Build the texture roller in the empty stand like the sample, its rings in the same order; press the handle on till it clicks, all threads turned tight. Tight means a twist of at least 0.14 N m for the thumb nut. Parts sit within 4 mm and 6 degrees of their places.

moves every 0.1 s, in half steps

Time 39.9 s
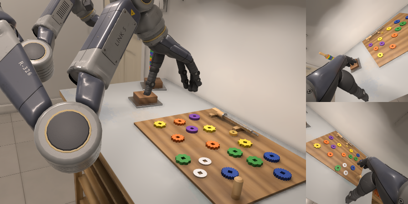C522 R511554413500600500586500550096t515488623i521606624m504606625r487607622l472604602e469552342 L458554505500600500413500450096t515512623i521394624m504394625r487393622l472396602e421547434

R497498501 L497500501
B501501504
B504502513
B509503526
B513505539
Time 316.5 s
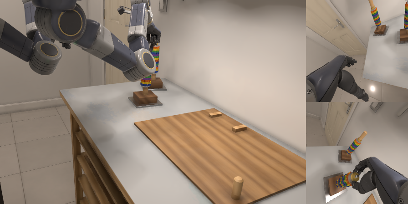C522 R495562564500600500548500588023t514529624i524567625m507567625r490540560l479540555e488557479 L396565567500600500459500409096t515512623i521394624m504394625r487393622l472396602e408558488

R496498502498604499500t502510498i499495499m499495498r500500498
R497498501500588500500t500503499i500498499m500498499r500500501l501500500e468472549
R497498498500560500500t500499500i500501500m500501500l500500501
R497498498498498499500t500498500i500502500m500502500
R498498496498438499500t500497500i500504500m500503500
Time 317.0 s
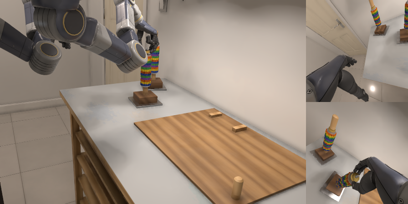C522 R494562564500600500588500547027t514526624i524568625m506568625r490540560l478540554e482554487 L396565567500600500459500409096t515512623i521394624m504394625r487393622l472396602e408558488

R501498494500408500500t500496500i500504500m500504500
R500498496500396500500r500500502l501500501e536514452
R499498497500394500500l501500502
R498498499500394500500t501505500i499496500m500496500r500500506l500499505
R498500499502392501500i499495500m500495500
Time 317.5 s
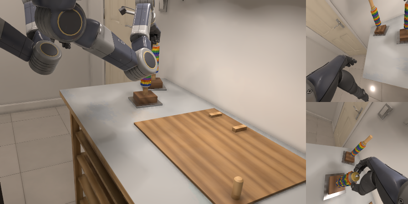C522 R495562563501600499523501597034t514523624i524572625m506572625r490540562l479540556e490556476 L396565567500600500459500409096t515512623i521394624m504394625r487393622l472396602e408557488

R499498497502396501500t501505500i500495500m500495500
R499496497502414501500t501500500i500499500m500499500
R497496498502434501500t501505499i500497499m500499499r500500499l501501499
R497498498502462501500t500511497i499496499m500496498r500500497l501500497
R497498498500488500500t500514496i499494498m500494498l501500497
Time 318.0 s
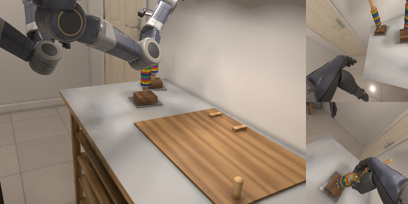C522 R495562564500600501444499583024t516528624i524567625m506568625r490540565l479539558e493548480 L396565567500600500459500409096t515512623i521394624m504394625r487393622l472396602e408557488

Rr500500497l501500497
Ri499493499m500493498r500500497
R498498499500508500500r500500497l500500498
R498498499500540500500r500500497l500500498
R497498498498574499500
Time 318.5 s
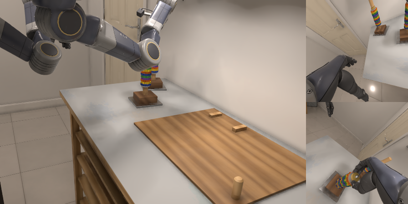C522 R495562564500600500456500590023t514529624i524566626m507567625r490540560l479539554e493551478 L396565567500600500459500409096t515512623i521394624m504394625r487393622l472396602e408557488

R495498497498594499500i499494498r500501497l500501498e496536479
R496498500500602500500
R495498501500606500500
R495498501500606500500i499495499r499501499l500501499
R496498502500606500500
